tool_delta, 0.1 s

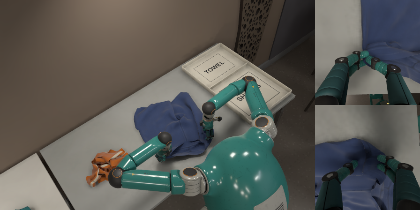R 182 1532 1027, 0 100 -1, 26 -1 -97, 45, tips 0 -32 146, 12 30 147, -12 31 147. L -72 1518 870, -7 99 13, 82 -2 57, 0, tips 0 3 142, 12 -5 145, -12 -7 145. Base. Camera 2367, -6 77 63, 100 7 0

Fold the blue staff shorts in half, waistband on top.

R500500501500500500497t500502500i500499500m500498500 L500500500t500481488i500516492m500516492 B500500500
